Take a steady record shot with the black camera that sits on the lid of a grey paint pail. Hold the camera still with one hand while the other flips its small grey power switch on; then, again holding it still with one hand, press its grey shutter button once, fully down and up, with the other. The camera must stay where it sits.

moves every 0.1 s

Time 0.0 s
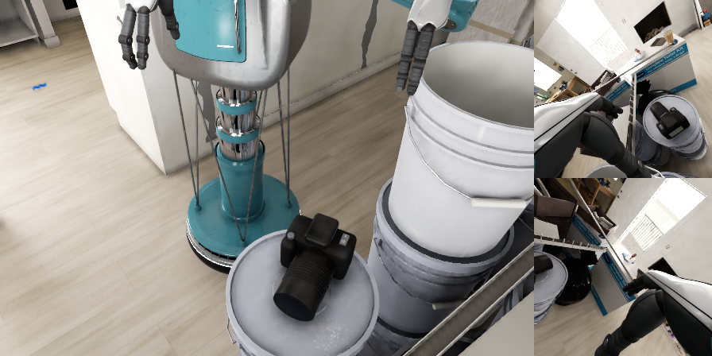C544 R449584423500600500462500407096t515488623i521606624m504606625e388543463 L555582401500600500538500592096t515512623i521394624m504394625e594582467

hold
Lt507496501i500497499m500499500
Lt537473501i501491496m500491499
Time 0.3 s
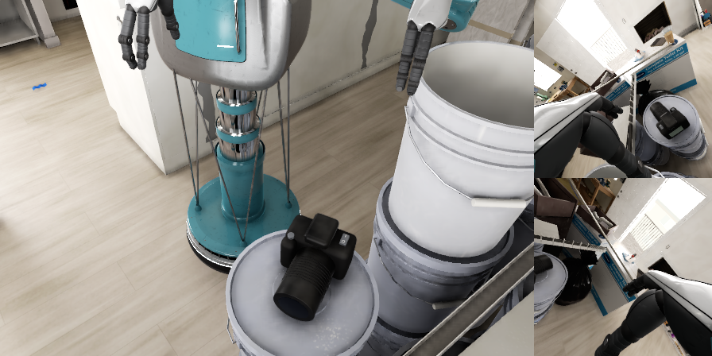C544 R449584423500600500462500407096t515488623i521606624m504606625e388543463 L555582401500600500538500592096t516511623i521394624m504394625e594582467

Lt558443487i503475486m500478495
Lt552417467i505469479m500461482
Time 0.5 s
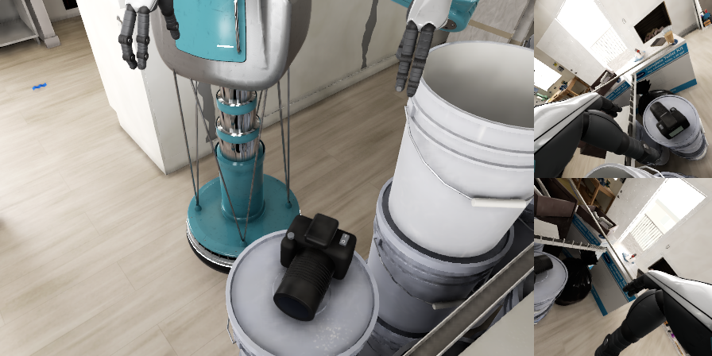C544 R449584423500600500462500407096t515488623i521606624m504606625e388543463 L555582401500600500538500592090t550490624i522386621m504384624e594582467

Lt513410453i505469475m500464479
Lt487435462i503482483m500480487
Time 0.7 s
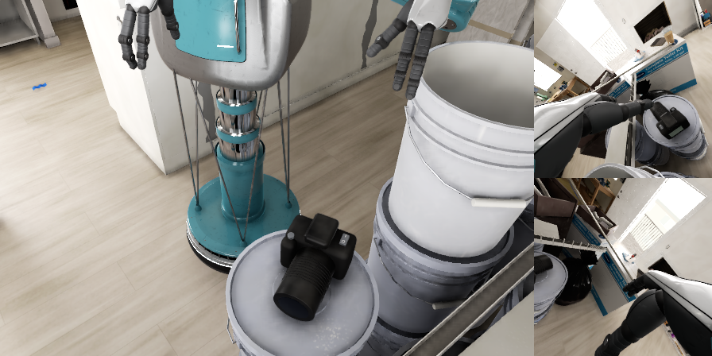C544 R449584423500600500462500407096t515488623i521606624m504606625e388543463 L555582401500600500538500592057t581433595i526363605m504357611e594582467

Li501497496m500492493
Lt488490495i498505505m501500500
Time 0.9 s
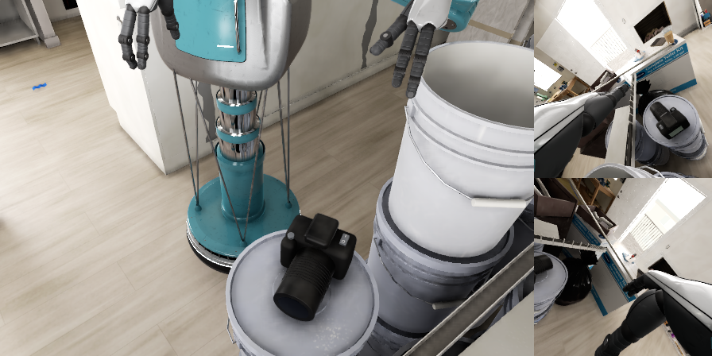C544 R449584423500600500462500407096t515488623i521606624m504606625e388543463 L555582401500600500538500592033t564402577i527357598m504351606e594582467

Lt494505505i493528522m500522513
Lt491521512i491559528m500575515
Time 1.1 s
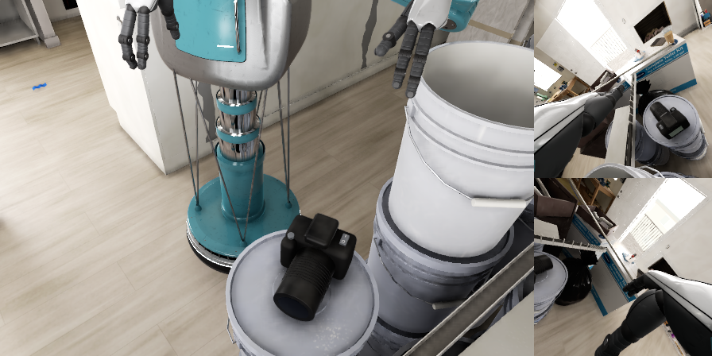C544 R449584423500600500462500407096t515488623i521606624m504606625e388543463 L555582401500600500538500592025t560400578i524365606m504355609e594582467

Lt482535511i493581520m501600480
Lt470544501i497565507m502578458
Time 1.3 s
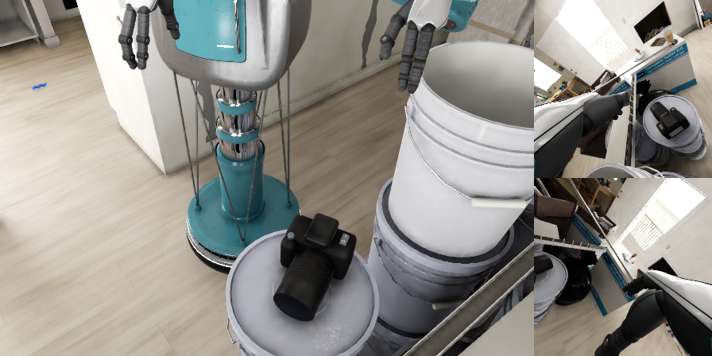C544 R449584423500600500462500407096t515488623i521606624m504606625e388543463 L555582401500600500538500592000t551417588i517411628m504421620e594582467

Lt471538494m502536459
Lt481524494i501516497m501507482
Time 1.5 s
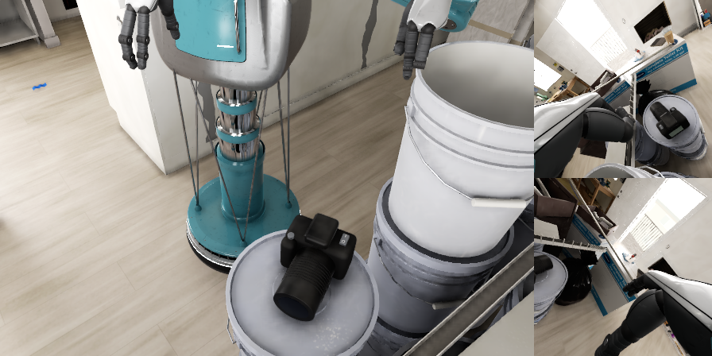C544 R449584423500600500462500407096t515488623i521606624m504606625e388543463 L555582401500600500538500592000t532443585i517444626m506454583e594582467

Lt490512498m500502493
Lt497504498i500504499m500501494
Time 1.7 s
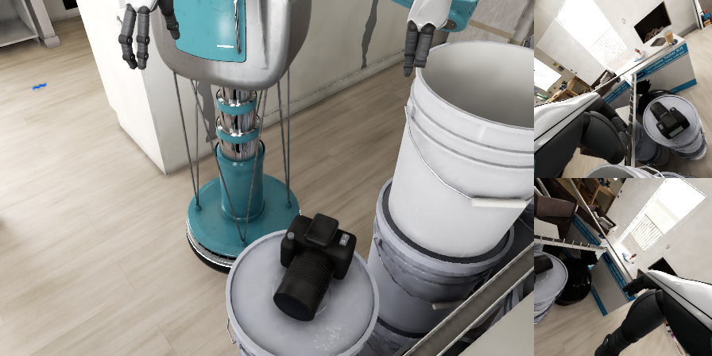C544 R449584423500600500462500407096t515488623i521606624m504606625e388543463 L555582401500600500538500592000t524453582i517449626m506456579e594582467

R502500499500500499500 L499500499500498500500
R505501497499500498500e501498500 L498500498500494499500t499501499i500502499
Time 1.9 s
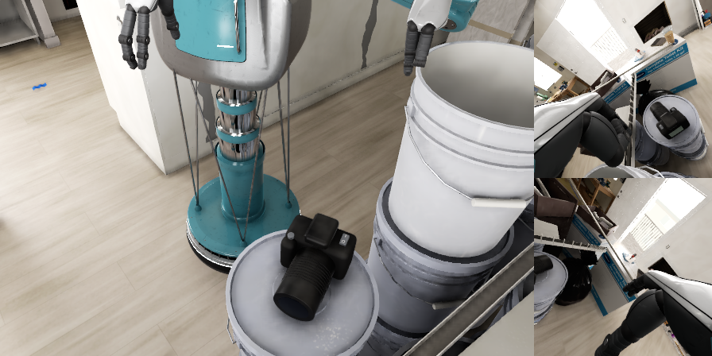C544 R450584423500600500462500407096t515488623i521606624m504606625e388543463 L555582401500600500537500593000t523455582i517450625m506456575e594582467

R508502494498500496500e502492501 L497500496500490499500t499501499
R511503492498501494500e504494500 L496500495500486498500t498501499
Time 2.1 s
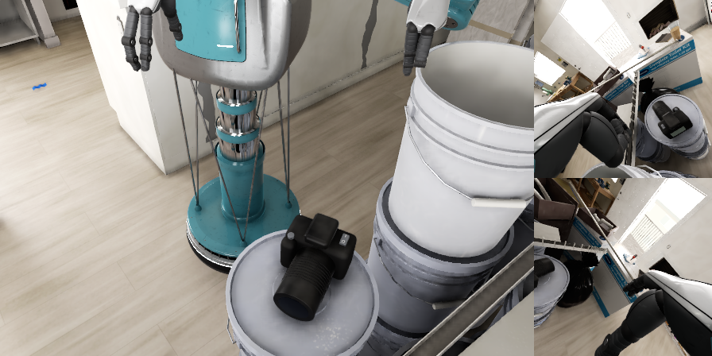C544 R451585422503600499462500407096t515488623i521606624m504606625e388542463 L554582401501600500531500595000t522455581i517452624m506457574e594581467

R513503491498501493500 L494501494500483498500i500501500
R514502490497500492500 L493501493500481497500i500502500
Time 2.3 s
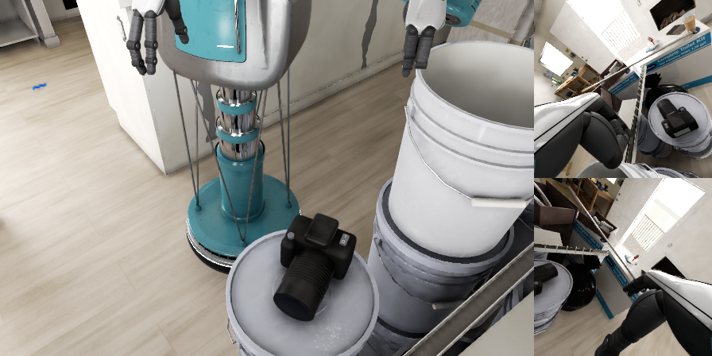C544 R454586420508600497461501408096t515488623i521606624m504606625e389542463 L553582399503600500519499598000t521456580i517452624m506457574e594579465

R515502489497500492500 L494500493499481497500i500501500
R515502489497500492500 L494500494499481498500i500499500
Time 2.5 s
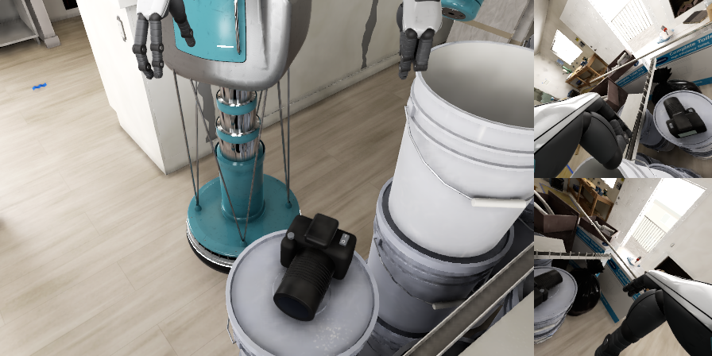C544 R458586417514599495461501408096t515488623i521606624m504606625e390543462 L552582398505600501505499600000t521456580i517453624m506457574e595575463

R516502490497500492500 L494500494500481498500
R515502490497501492500 L494500493500481498500
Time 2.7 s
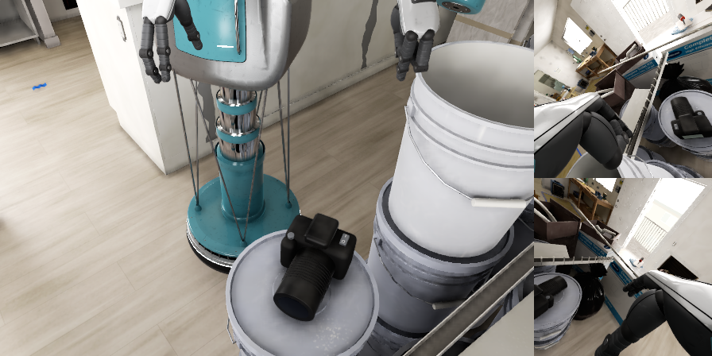C544 R461586415519598493462501408096t515488623i521606624m504606625e391545462 L550583397506600501491499600000t521456580i518454624m506457574e595570461

R515502489497501492500 L494500493500481497500i500498501
R515502489497500492500 L493499493499480497500i500498501
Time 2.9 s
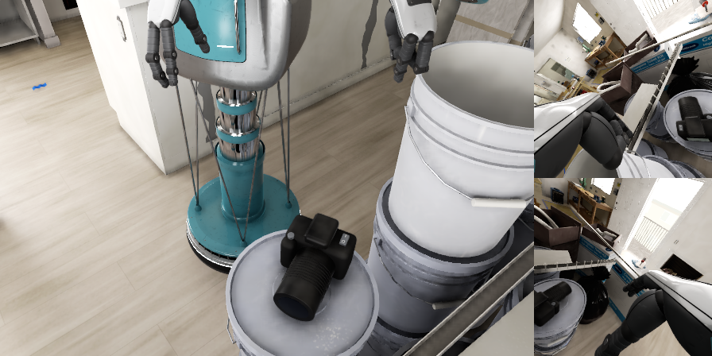C544 R465587413525596491461501408096t515488623i521606624m504606625e392547461 L549583395508600502477500597000t521456580i518454624m506457574e594564457

R516501489497500492500 L494499493499480498500
R515501490497501492500 L494500493500481498500i499499500
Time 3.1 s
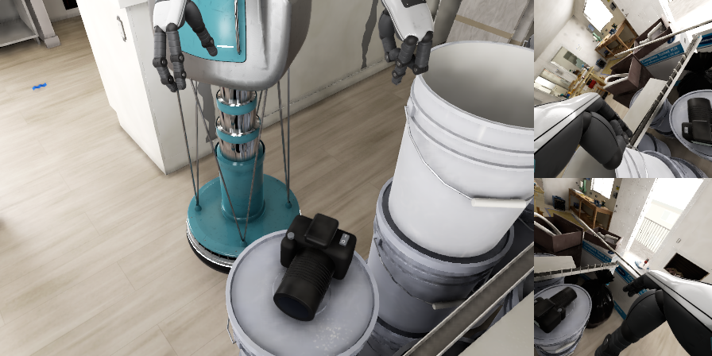C544 R468587410531595489461502408096t515488623i521606624m504606625e393548461 L548582394510600503463501593000t521456580i518453624m506457574e593557454

R515501489497501492500e505498499 L494500493500481498500
R515502489497500492500e505498499 L493500493500481498500
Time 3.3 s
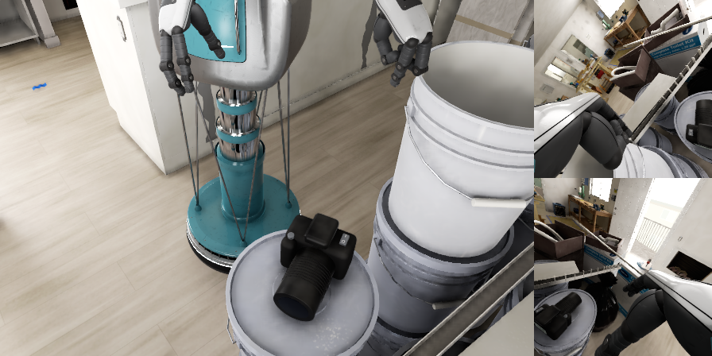C544 R472587408536592487460502408096t515488623i521606624m504606625e395548460 L547582392511599505450501587000t521456580i517453624m506457574e590550450

R515502489497500492500e507502498 L493499493500481498500
R515502490497501492500 L494500493500481498500i500501500
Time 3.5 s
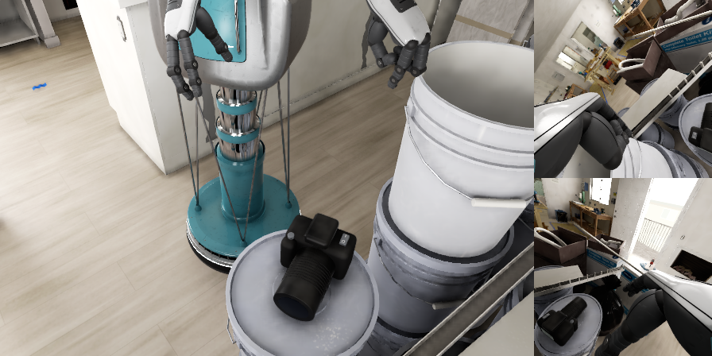C544 R475587406541590485461503408096t515488623i521606624m504606625e396549460 L545582391512599506438502579000t521456580i517452624m506457574e586543446

R515502489497501492500 L494500493499481498500i500499500
R516503490497500492500 L494500493499481497500e475469484
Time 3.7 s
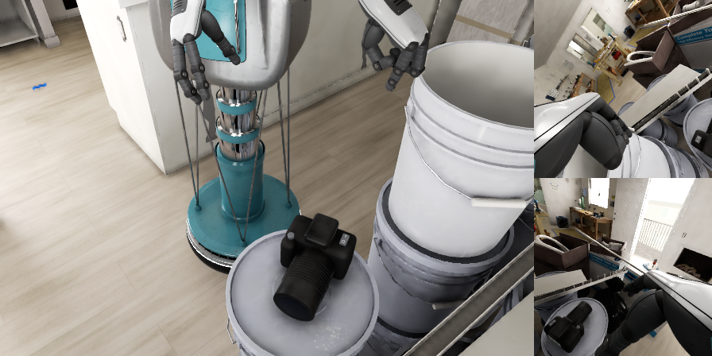C544 R479588403546587483460503408096t515488623i521606624m504606625e398550459 L544582389512599507428504569000t521456580i517452625m506457574e582537442

R515503489497500492500 L493500493500481497500e472465486
R515502489497501492500 L493500493500481498500i500498501e470466488
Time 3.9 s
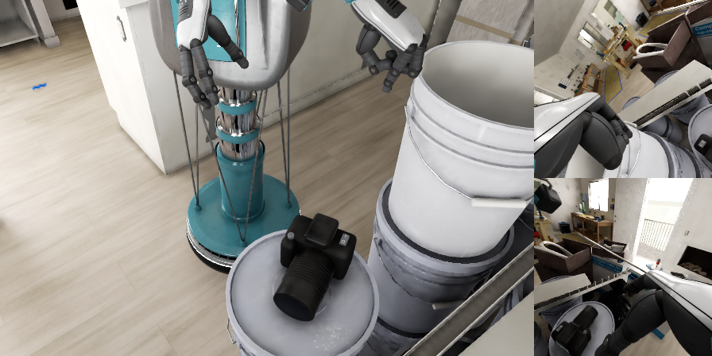C544 R482588401551584481460503408096t515488623i521606624m504606625e399553459 L543582388514599509419506558000t521456580i518454624m506457574e576530439

R515503490497501492500 L494500493500481498500i500498501e469470489
R516503490497500493500 L495500493500481498500e467474489
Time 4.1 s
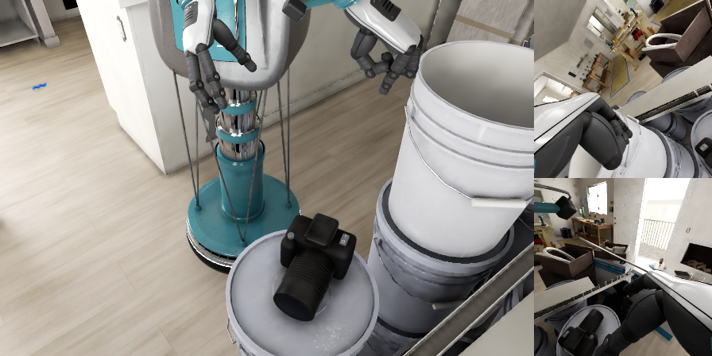C544 R485588398556580479460504409096t515488623i521606624m504606625e401555458 L541582387514598511412507546000t521456580i518453624m506457574e569523437

R516504490497500492500e508502499 L494501493500481498500e468481488
R515505490496501492500e508500499 L494501493499481497500
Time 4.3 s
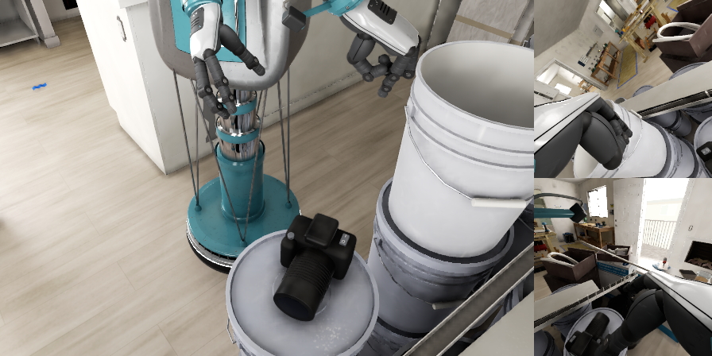C544 R489589396560577477460504408096t515488623i521606624m504606625e403556458 L540583385513598513406508533000t521456580i518452624m506457574e563519434

R515505490497501492500 L495501493499481497500
R516506490497500492500 L495501493500481498500
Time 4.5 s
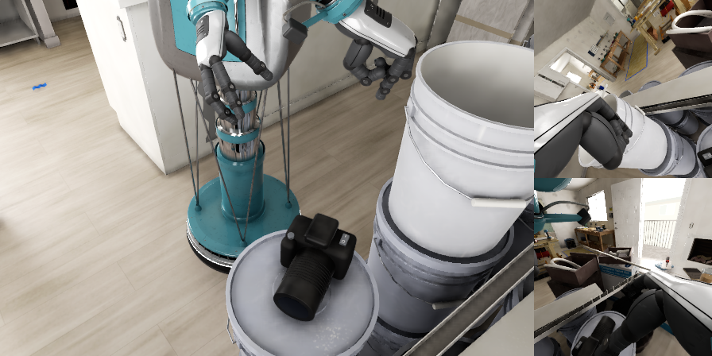C544 R493590394564573475460504409096t515488623i521606624m504606625e405557458 L539583384514598514402511519000t521456580i518452625m506457574e557518431

R515507490497500492500 L494502493500481498500
R515509491497501492500 L494502493500481498500
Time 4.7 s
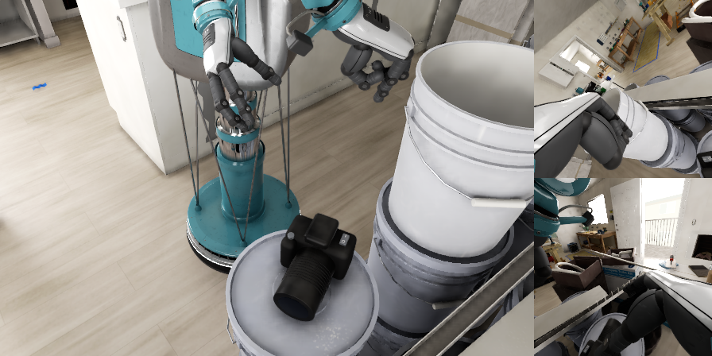C544 R496591392568568474460504408096t515488623i521606624m504606625e407560458 L538583382513598516401512505000t521456580i518452625m506457574e552519428

R514510492497501492500 L495503493500481498500
R514511492497501492500 L495503494500481497500
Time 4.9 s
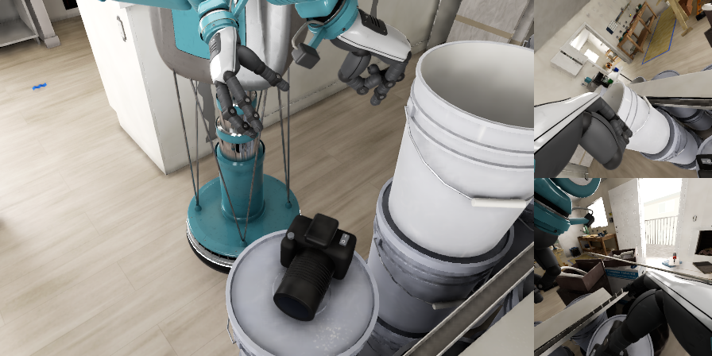C544 R499593390572564472460505409096t515488623i521606624m504606625e409563458 L536584381512598518401514491000t521456580i518452625m506457574e548520426

R512512493497500493500 L495504495500483497500
R510512495497500494500 L496504495500485498500
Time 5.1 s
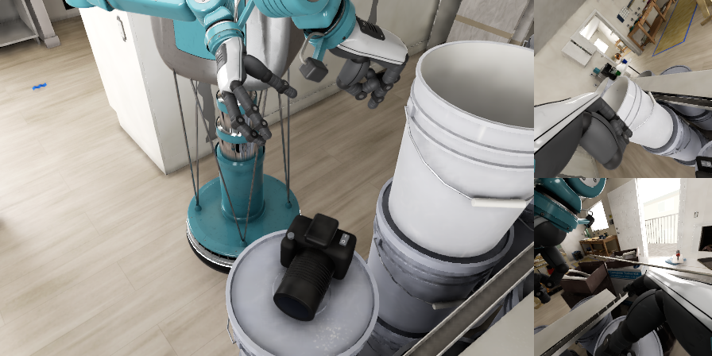C544 R502596388575559470460505409096t515488623i521606624m504606625e411567458 L535584380512597519404516478000t521456580i518452625m506457574e543522423

R507510497498500495500 L498503496500488499500
R505508499499501496500 L499502498500491499500
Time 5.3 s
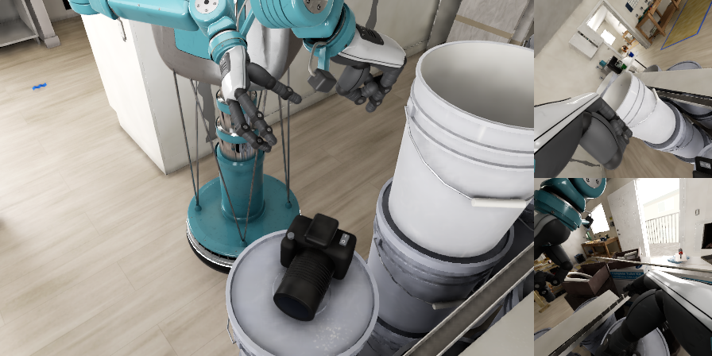C544 R504598387577556470460505408096t515488623i521606624m504606625e412570458 L535585379511597521406517469000t521456580i518452625m506457574e541524421

L499501499
R501502500
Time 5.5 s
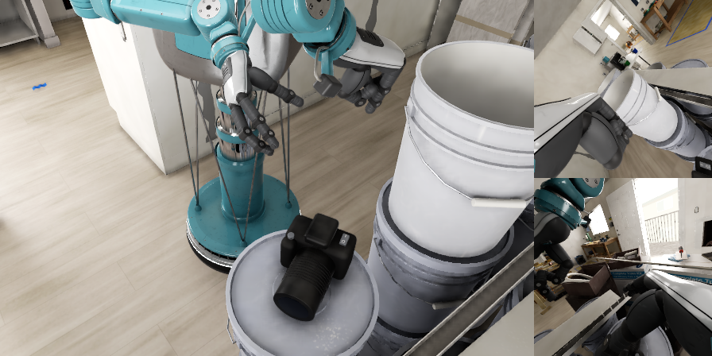C544 R504599387578554469459506409096t515488623i521606624m504606625e413571458 L534585379510597521408517465000t521456580i518452625m506457574e540525421

hold
R500500500
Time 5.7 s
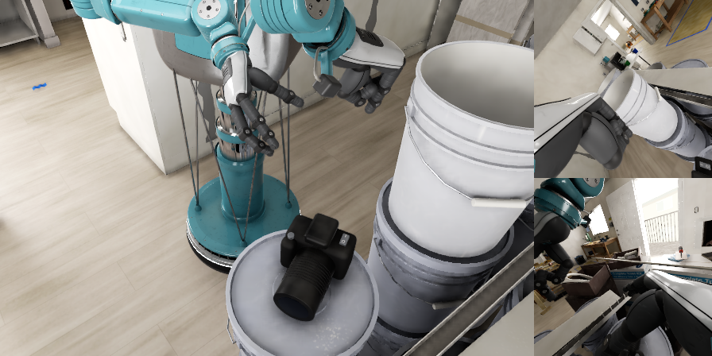C544 R504599387578554469459506409096t515488623i521606624m504606625e413571458 L534585379510597521408517466000t521456580i518452625m506457574e539525421

L500500500500499500500
R499501500 L500502500
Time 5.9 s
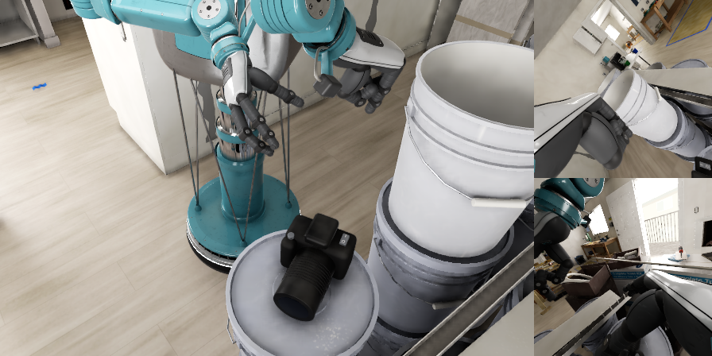C544 R504599387578554469459506409096t515488623i521606624m504606625e413571458 L534585379510597521408517465000t521456580i518452625m506457574e539525421

R500506499e499507499 L500506499500500500500e499504500
R500512499e499513498 L500511499e499508499
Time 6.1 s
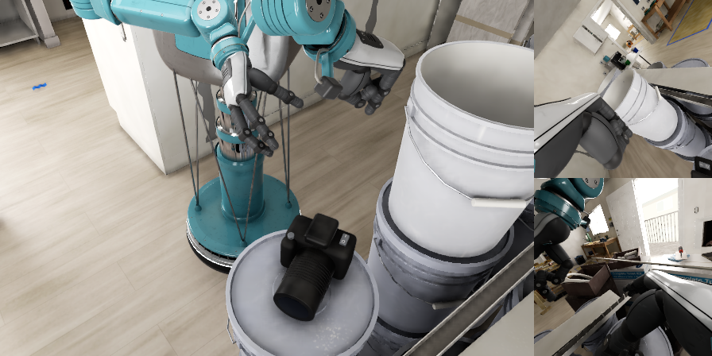C544 R504600387578554469459505409096t515488623i521606624m504606625e413572458 L535587379510597521408517465000t521456580i518452625m506457574e539525421

R500516499e498519497 L499516499e499512499
R500519500e497522496 L499520499e500515498
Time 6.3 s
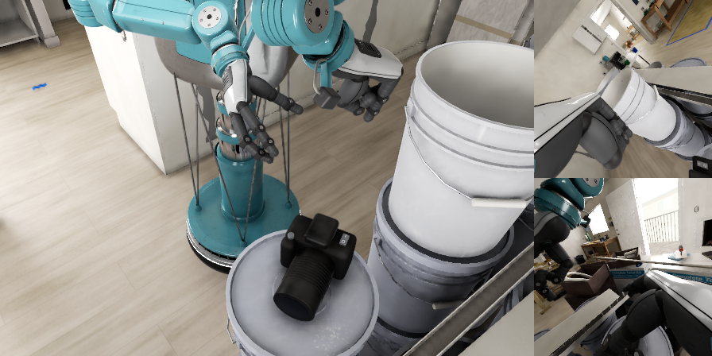C544 R504603387578554469459506409096t515488623i521606624m504606625e412576458 L534590378510597521408517465000t521456580i518452625m506457574e539528420

R500525500e497526495 L500525500e500519497
R500528499e497528495 L500528500e500520496
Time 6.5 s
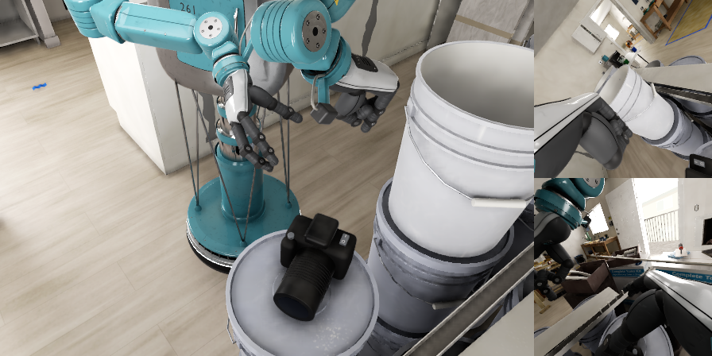C544 R504609387578554469459506409096t515488623i521606624m504606625e412581457 L534595378510597521408517465000t521456580i518452625m506457574e539532420

R500527499e497528495 L500527500e500520496
R500525500e497527495 L500524500e501520496
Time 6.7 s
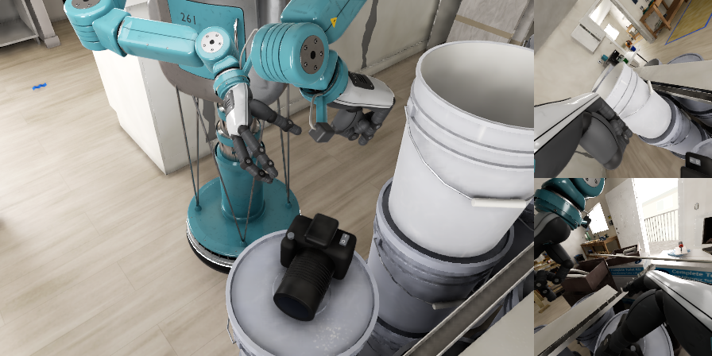C544 R504615387578554469459506409096t515488623i521606624m504606625e411588456 L534601378510597521408517465000t521456580i518452625m506457574e539536419

R500523500e497525495 L500523500e501519496
R500521500e497524494 L500521500e501518497
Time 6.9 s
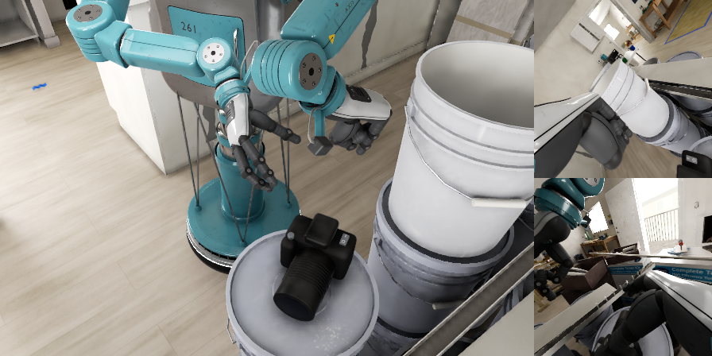C544 R504620387578554469459506409096t515488623i521606624m504606625e411593454 L534606378510597521408517465000t521456580i518452625m506457574e539540418

R500522500e497525494 L500522499e501519496
R500521500e497525494 L500522500e501519496
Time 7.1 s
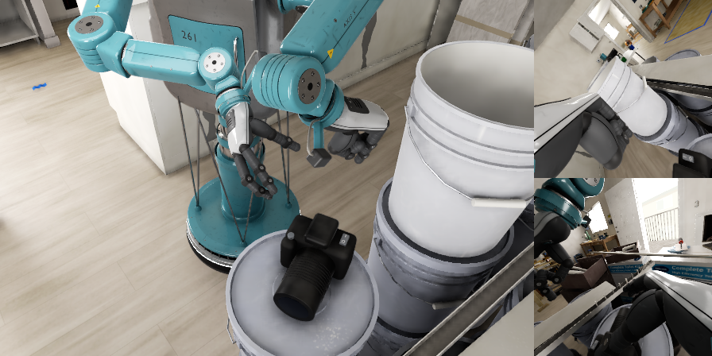C544 R504625387578554469459506409096t515488623i521606624m504606625e410598453 L534611378510597521408517465000t521456580i518452625m506457574e540544418

R500521499501500499500e497524494 L500522500501500500500e501518496
R500520500e497523494 L500520500e501517497
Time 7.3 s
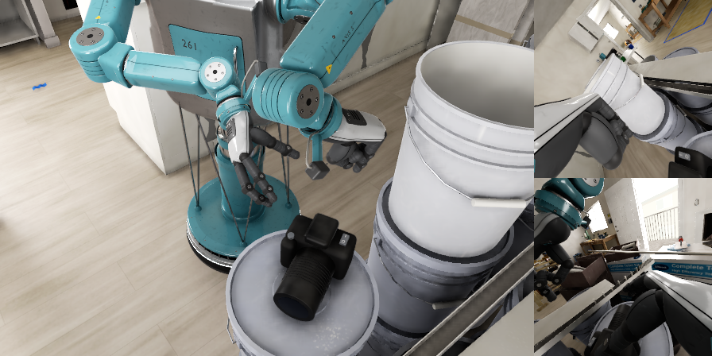C544 R504629387578554469459506409096t515488623i521606624m504606625e410604452 L534616378510597521408517465000t521456580i518452625m506457574e540548417

R500521500e497523494 L500520500e501517497
R500522500e497524493 L500521500e501517497
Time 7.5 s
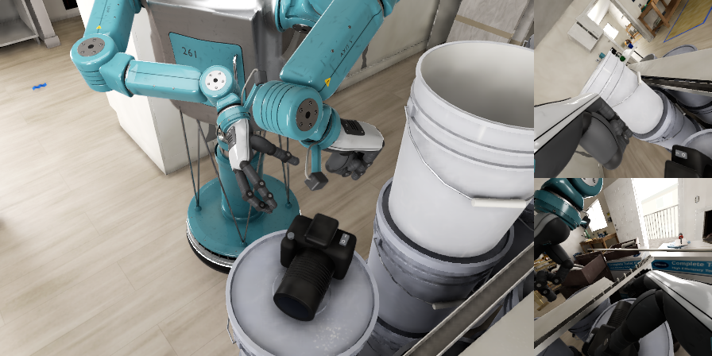C544 R504633387578554469459507409096t515488623i521606624m504606625e409609451 L534620378510597522408518465000t521456580i518452625m506457574e540552416

R500522500e497525493 L500522500e501518497
R500521500e497525493 L500522500e502518497
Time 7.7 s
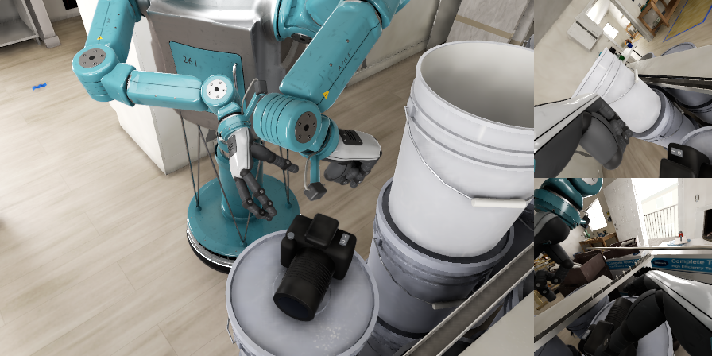C544 R504638387578554469460507409096t515488623i521606624m504606625e409614449 L534625378510597522408518465000t521456580i518452625m506457574e541555415

R500521500e498524493 L500521500e502518497
R500521501e498523493 L500520500e502517497
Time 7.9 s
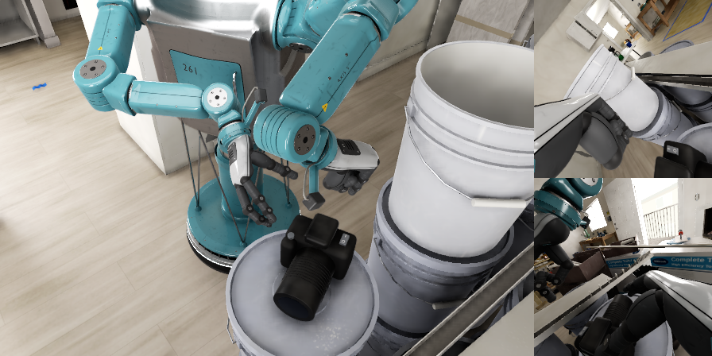C544 R504643387578554469459507409096t515488623i521606624m504606625e408619447 L534629378510597522408517465000t521456580i518452625m506457574e541559415

R500520500e498522493 L500520500e501516497
R500520500e498522493 L500520500e501515497
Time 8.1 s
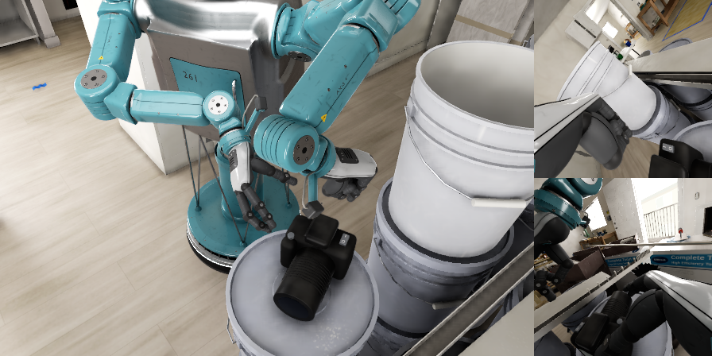C544 R504647387578554469459507409096t515488623i521606624m504606625e408624446 L534634378510597522408518465000t521456580i518452625m506457574e541563414

R501519500e498522493 L500519500e501515498
R501518501499500501500e498521492 L500518500e501514499
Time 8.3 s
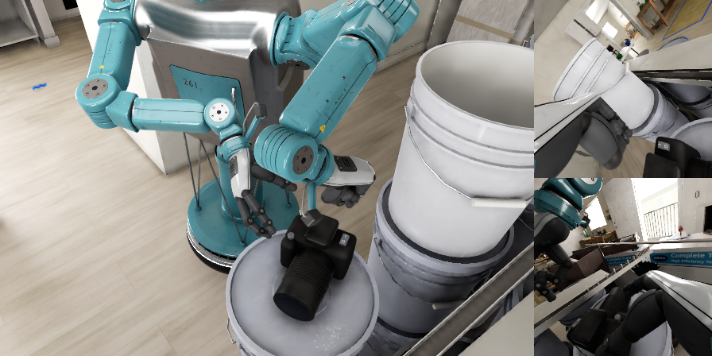C544 R504651387578554469459507409096t515488623i521606624m504606625e407629445 L534638378510597522408517465000t521456580i518452625m506457574e542566414

R500515501e498520491 L500515501499500500500e501513500
R500511501e498516492 L500511501e501510501
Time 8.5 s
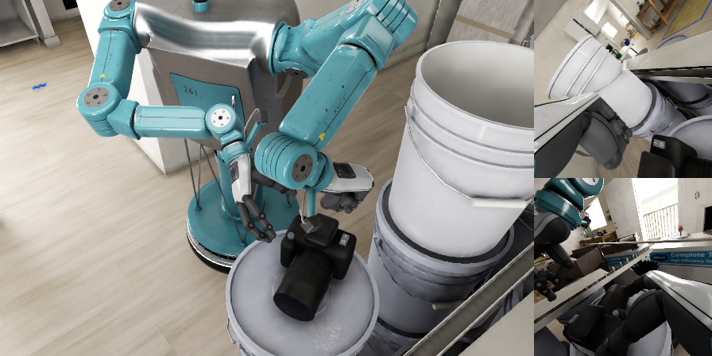C544 R504655387578554469459506409096t515488623i521606624m504606625e407633443 L534641378510597521408517465000t521456580i518452625m506457574e542569414

R501505500e499508495 L500505501e499504501
R501501501 L501501501
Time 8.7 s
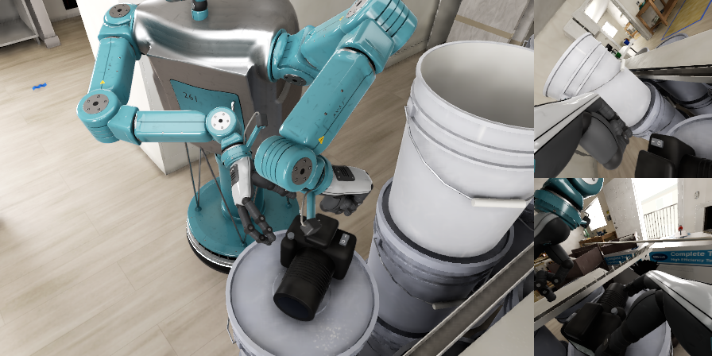C544 R504656387578554469459506409096t515488623i521606624m504606625e407635441 L534643378510597521408517465000t521456580i518452625m506457574e542570414

hold
L500501500
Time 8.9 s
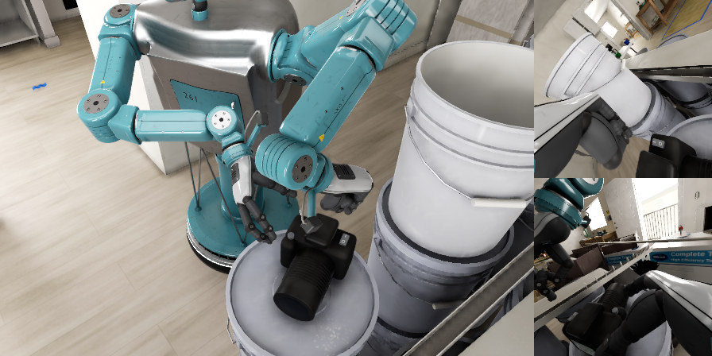C544 R504655387578554469459505409096t515488623i521606624m504606625e407635441 L535642379510597521408517465000t521456580i518452625m506457574e542570414

hold
hold
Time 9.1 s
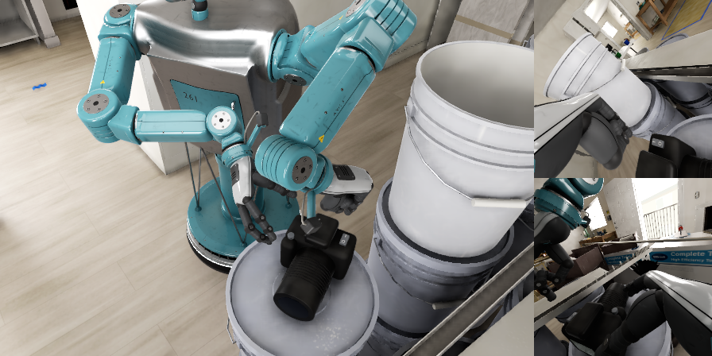C544 R504656387578554469459506409096t515488623i521606624m504606625e407635441 L534642379510597521408517465000t521456580i518452625m506457574e542570414

R504510498500499500500 L500504500
R508520496501498501500 L500508500
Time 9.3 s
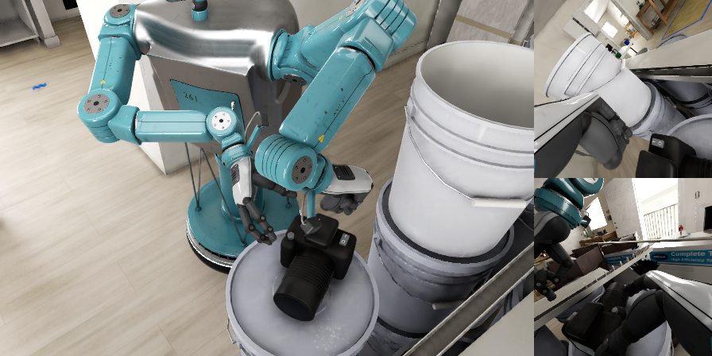C544 R505657387578554469460505409096t515488623i521606624m504606625e407635442 L534643379510597521408517465000t521456580i518452625m506457574e542570414

R511525495 L501513500
R512524496t500502501i500498501m500497500e513506502 L501515501
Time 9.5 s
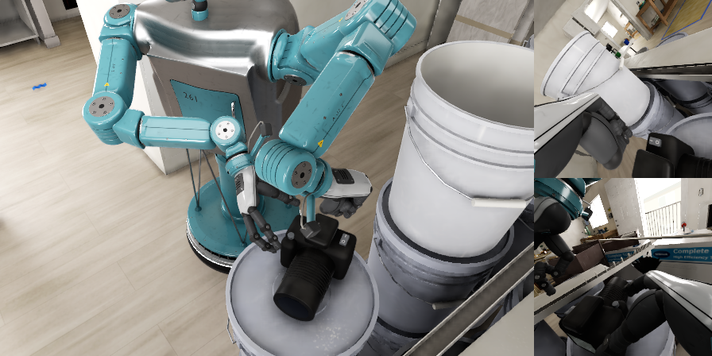C544 R507662386578555471461506408096t515488623i521606624m504606625e410637442 L535645379510597521408517465000t521456580i518452625m506457574e542571413

R511522497t500505501i500495501m500495500e513500501 L501516501
R509518497t500504501m500495500e511495500 L501516500
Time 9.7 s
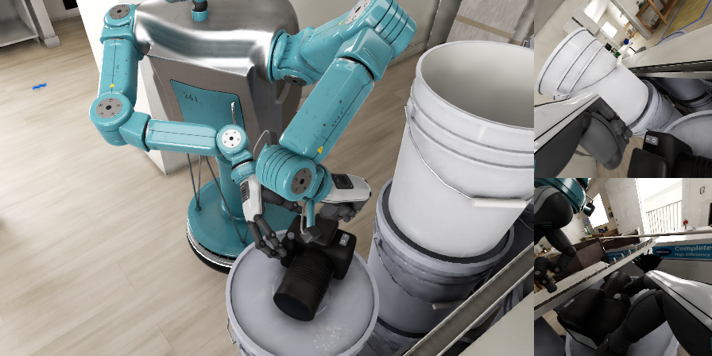C544 R510667385578555471461506408096t515490624i521603625m504604625e413638442 L535649379510597521408517465000t521456580i518452625m506457574e542572412

R506512498t500506501i500494501m500495500e508495500 L500514500
R504508499t500501500i500499500m500495500e505497500 L500513500
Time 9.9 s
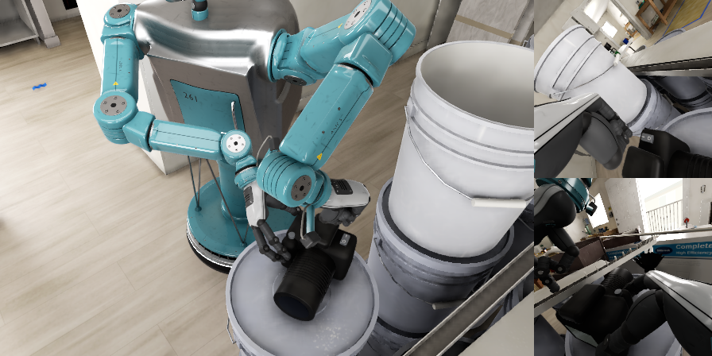C544 R511670385578555471461506408094t516492624i521600625m504601625e414636442 L535652379510597521408517465000t521456580i518452625m506457574e541573411

R502505499i500501500m500495500 L500510500
Rm500495500 L501507500
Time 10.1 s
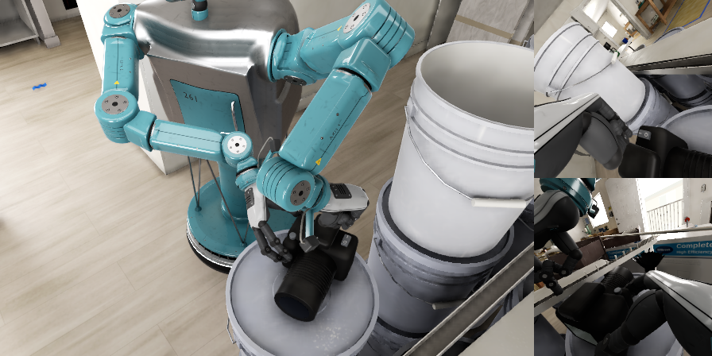C544 R512670385578555471461506408092t517492624i521600625m504598625e415636442 L535654379510597521408517465000t521456580i518452625m506457574e541574410

Rm500495500 L500504500
Rt498511502i500493501m500498500
